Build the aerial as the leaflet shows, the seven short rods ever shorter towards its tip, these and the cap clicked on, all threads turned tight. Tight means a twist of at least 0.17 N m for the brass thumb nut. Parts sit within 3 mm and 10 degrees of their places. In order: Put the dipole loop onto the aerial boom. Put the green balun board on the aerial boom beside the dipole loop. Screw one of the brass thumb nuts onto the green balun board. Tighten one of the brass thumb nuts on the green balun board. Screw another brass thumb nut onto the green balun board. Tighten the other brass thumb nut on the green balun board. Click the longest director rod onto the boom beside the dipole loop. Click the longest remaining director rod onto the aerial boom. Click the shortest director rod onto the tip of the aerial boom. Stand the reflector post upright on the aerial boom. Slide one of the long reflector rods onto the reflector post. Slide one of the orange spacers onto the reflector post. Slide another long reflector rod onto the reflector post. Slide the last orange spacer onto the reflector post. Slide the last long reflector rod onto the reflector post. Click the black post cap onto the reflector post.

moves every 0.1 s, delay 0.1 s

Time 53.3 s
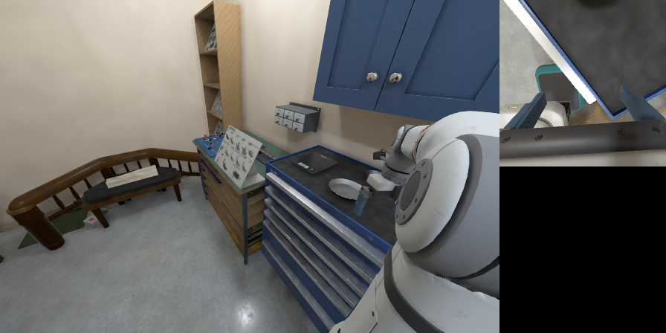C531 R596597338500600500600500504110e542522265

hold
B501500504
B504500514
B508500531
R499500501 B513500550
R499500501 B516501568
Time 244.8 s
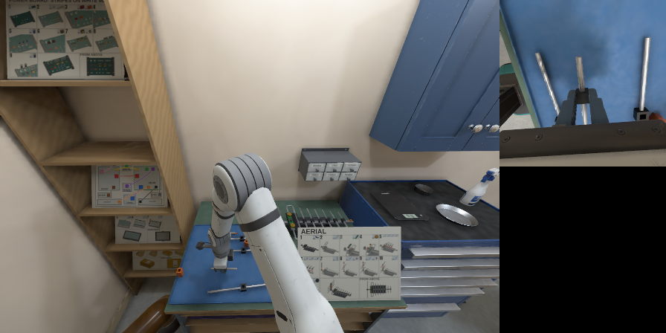C531 R472689346500600500500500600017e496550314

R538480533500511500500
R545490540500513500500
R549496543500515500500
R551498544500515499500
R551497544500515499500
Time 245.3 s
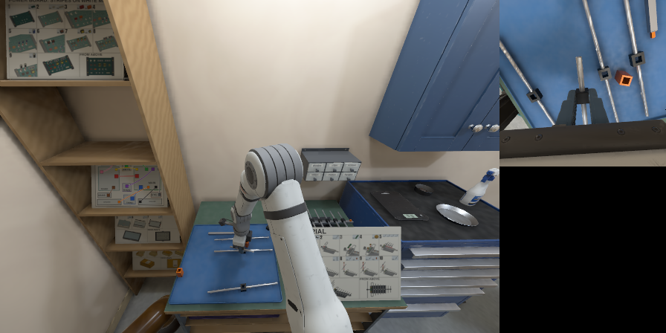C531 R492682364499600499521501598017e511546317

R551497544500515499500
R551498544501515499500
R551498544501515499500
R552498542500515500500
R553497539500516500500
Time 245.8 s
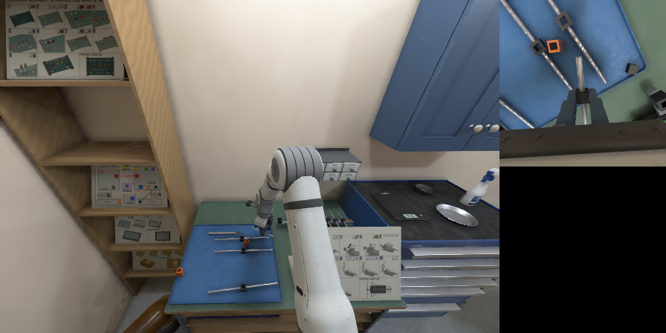C531 R520680389500600499549501587017e529552329

R555498534501516500500
R557498529501515499500
R559498524500515499500
R561497520500515499500
R563498515500515500500
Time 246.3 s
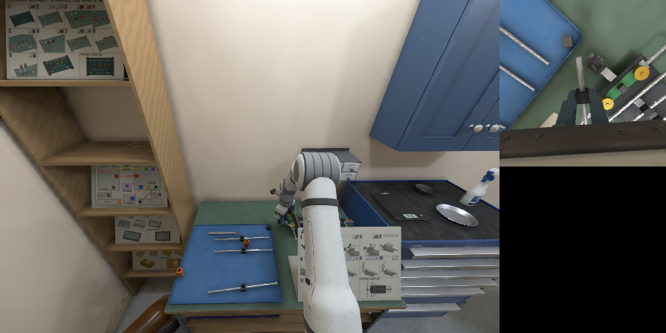C531 R549679404500600499570501571017e544559335

R565498511501515500500
R566499507500515500500
R567498506500515499500
R567498506500515499500
R567498506500515499500
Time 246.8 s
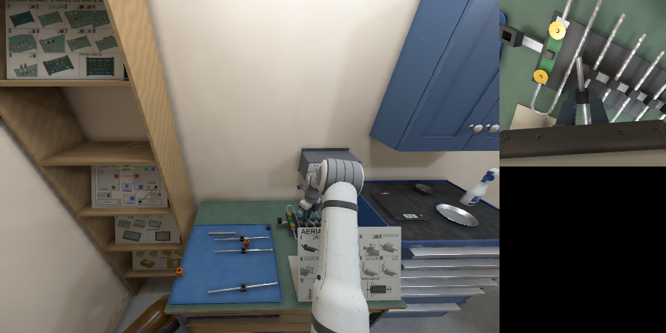C531 R583678409500600500587500550017e562565337

R567499505500515500500
R567498506500515500500
R567498506501515500500
R567498506500515499500
R567499505500515499500
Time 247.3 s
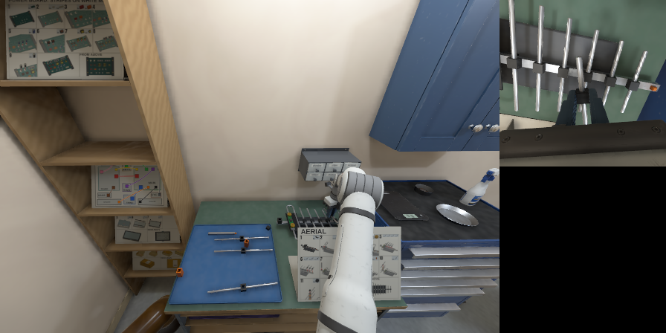C531 R613677412499600500596501528017e576575338

R567499506500515499500
R560504505501514500500
R548512504501511500500
R531518503500507499500
R516521502500503499500
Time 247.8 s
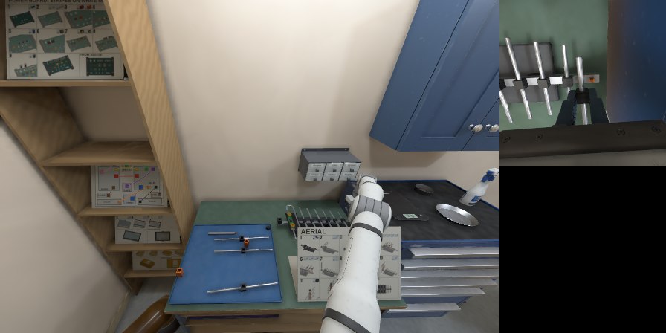C531 R643681414499600500600501504017e593604339

R505517501
hold
hold
hold
R500500500
